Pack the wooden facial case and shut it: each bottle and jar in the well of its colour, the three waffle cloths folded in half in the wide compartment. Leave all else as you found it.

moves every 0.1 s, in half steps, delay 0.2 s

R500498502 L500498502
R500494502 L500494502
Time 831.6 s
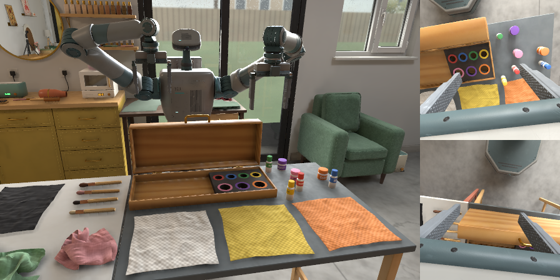C522 R434566555500600500598500518128e352514564 L556572521500600500598500518128e592519596

R500486502e503488496 L500484502e497488496
R500470502e501474496 L500470502e499474496
R499454504e501456496 L497454504e499456496
R499440504e502446498 L497440504e497446496
R499430504e504442499 L499430504e495442495
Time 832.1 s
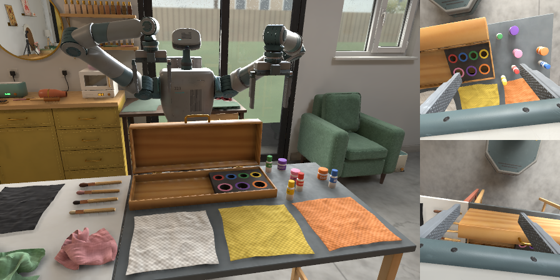C522 R434564555500600500598500518128e352512564 L556571521500600500598500518128e592517596

R500432502e504444499 L500432502e495442495
R500438502e502446498 L500436502e497446496
R500442502e502446498 L500442502e497446496
R500446502e501448496 L500444502e499448496
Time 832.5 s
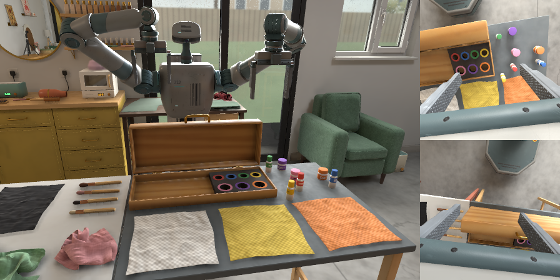C522 R434554555500600500598500518128e352503564 L556561521500600500598500518128e592508596

R500442502e501446496 L500442502e497446496
R497444504e501446496 L498442502e497446494
R497442504e500444498 L498442502e497446494
R497442504e501446496 L497442504e499446496
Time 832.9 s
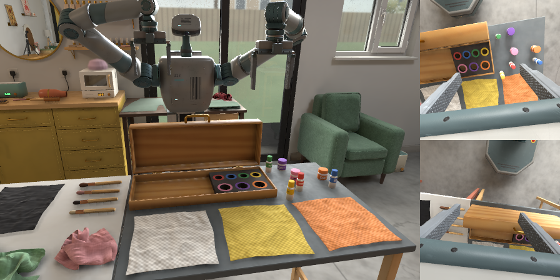C522 R434545555500600500598500518128e352494564 L556551521500600500598500518128e592499596

R500442502e503446496 L499442504e499446496
R500444502e503446496 L499444504e499446496
R500448502e501448496 L500448502e499448496
R500458502e501452494 L500458502e501452494
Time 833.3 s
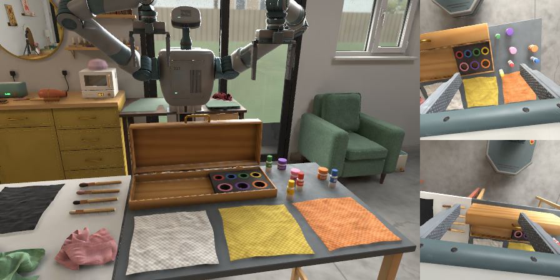C522 R434535555500600500598500518128e352485564 L555542521500600500598500518128e592490596

R500474502 L500472502
hold
hold
R500496502
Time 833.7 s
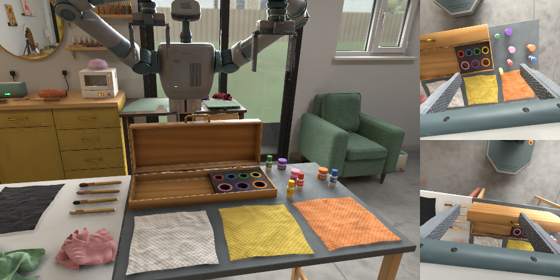C522 R434528555500600500598500518128e352477564 L555535521500600500598500518128e592482596

hold
hold
hold
B501501500
B506504500
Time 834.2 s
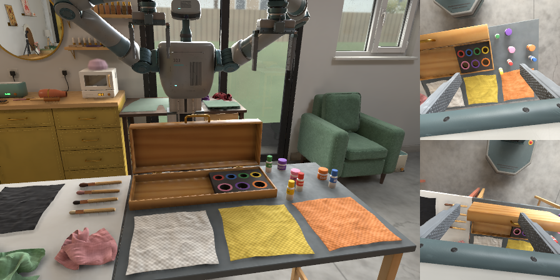C522 R434528555500600500598500518128e352477564 L556535521500600500598500518128e592482596

B513510500
B523518499
B531525499
B539530499
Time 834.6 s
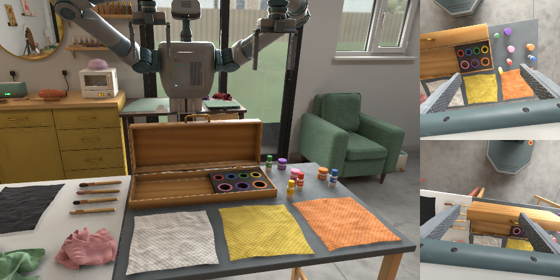C522 R435528553501600500598499518128e354477562 L557534519500600500598500518128e594482594

B545534499
B550538499
B553541499
B554543499
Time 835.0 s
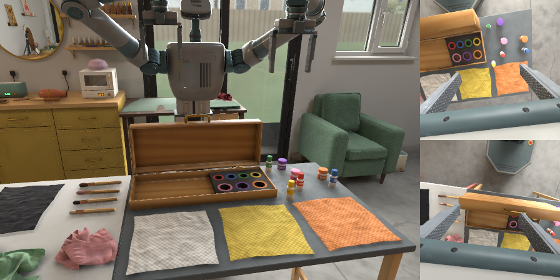C522 R450528540500600500598500517128e368477549 L572535505500600500598500518128e608482581

B555544499
B555543499
B553541499
B549538499
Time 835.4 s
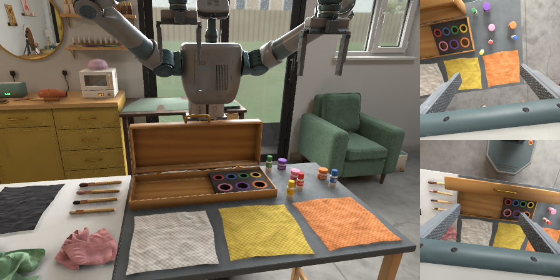C522 R471528521500600500599500517128e389477531 L592535486500600500598500517128e629482562

B544534499
B538529499
B530523499
B522517499
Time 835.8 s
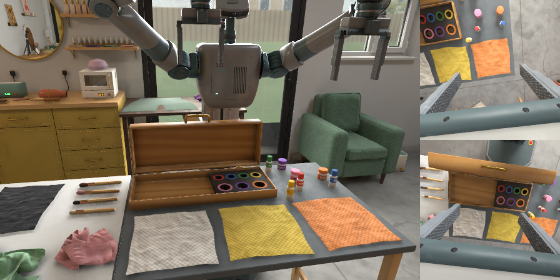C522 R491528503500600500599500517128e408476513 L612535468500600500599500517128e649482544

B513510500
hold
hold
hold
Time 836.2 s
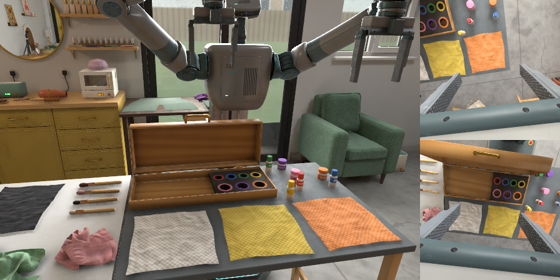C522 R500528495500600500599500517128e416476505 L621535459500600500599500517128e658482535

hold
hold
hold
hold
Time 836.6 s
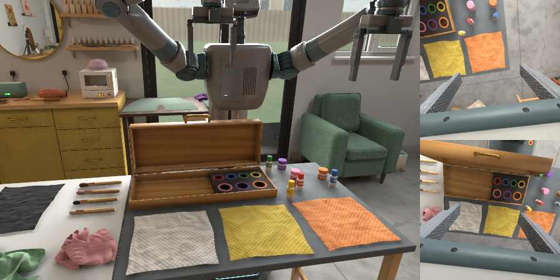C522 R499528496501600500599499517128e417476505 L619534460500600500599500517128e658482535

hold
L497496506
hold
hold
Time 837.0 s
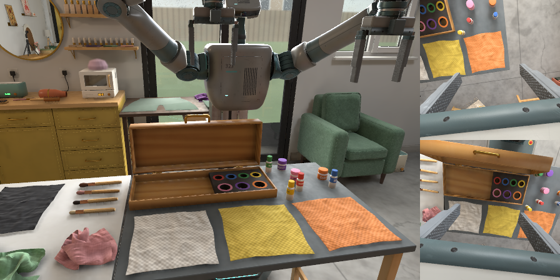C522 R499528495500600500599500517128e417476505 L620535459500600500599500517128e658482535

hold
L495506507
L490514515502500500494
L481528526506500501500
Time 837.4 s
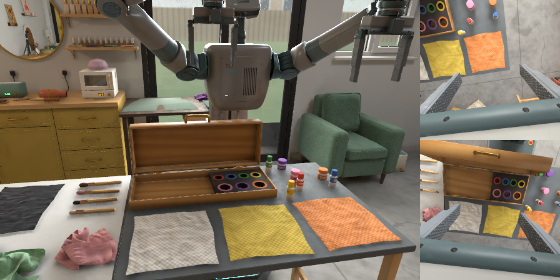C522 R499528495500600500599500517128e417476505 L620535460500600500599500517128e658482535

L473542537508500501491
L464560546512500501500
L459576555514500504492e511524491
L454588561516500504500e511526489
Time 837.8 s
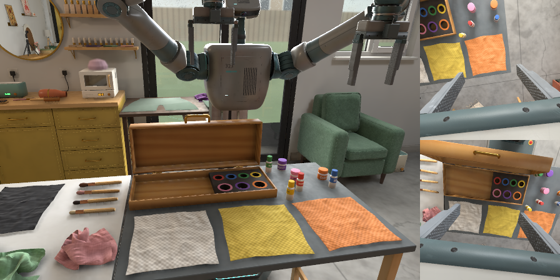C522 R499528495500600500599500517128e417476505 L618539463500600502599500517115e659483535

L454594563518500504493e510530487
L454598563518500504500
L454598561518498504492
L457600559518498504500
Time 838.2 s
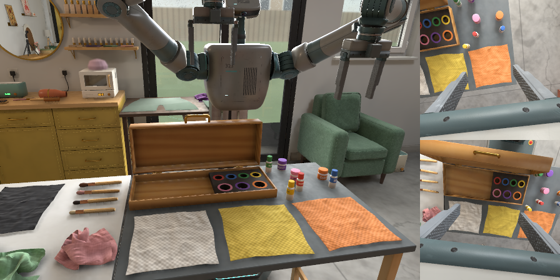C522 R499528495500600500599500517128e417476505 L611552471498599510599500517100e661487534

L457600557518500504493e501540472
L461602556518500504500
L461602554518500504492
L464604550516500504500
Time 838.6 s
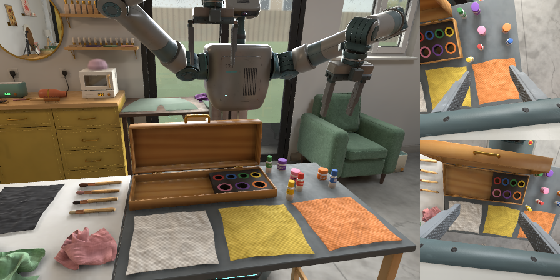C522 R499528495500600500599500517128e417477505 L604568481497598520598500517085e662493531

L466604548516500504492e490552463
L468606547516500502500
L468606545518500502493
L469606543518500504500
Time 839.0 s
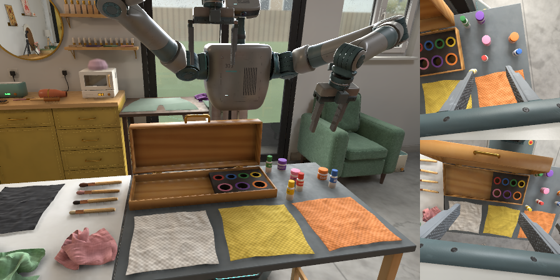C522 R499528495500600500599500517128e417476505 L598585488495596529599500517069e662501526

L473606541516498504493e485568460
L475606537512498503500e484562464
L480604532508500501495
L483594526
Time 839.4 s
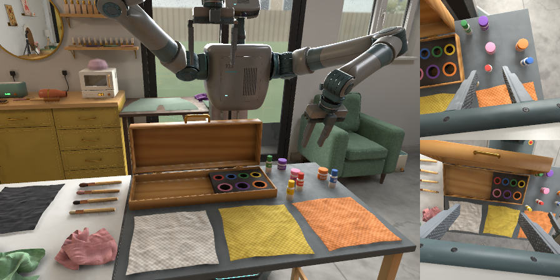C522 R499528495500600500599500517128e417477505 L593603495493592539598500517055e660511520

L485580520
L490560515
L495542511
L497522508
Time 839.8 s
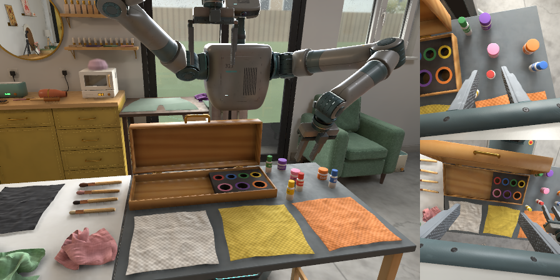C522 R499528495500600500599500517128e417476505 L590619499493590542598500517050e657519515

hold
hold
L500500502
hold
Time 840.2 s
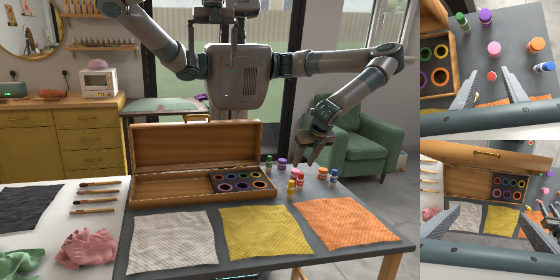C522 R499528495500600500599500517128e417476505 L589624501493591542598500517050e657523514

hold
hold
hold
L500496504
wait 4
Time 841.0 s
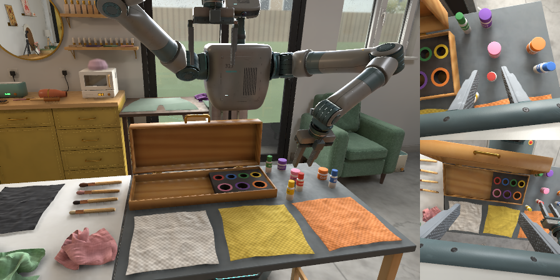C522 R499528495500600500599500517128e417476505 L589624501493591542598500517050e657523514

L500504502500500502497
L500514502500500502496
L500530500500500500496
L500542500e491522489
L500550500498498500496e488526486
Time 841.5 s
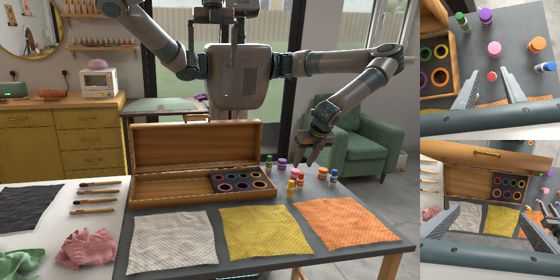C522 R499528495500600500599500517128e417476505 L589625501492591542598500517042e657523514

L502552498
L502544500
L502532502
L500518502
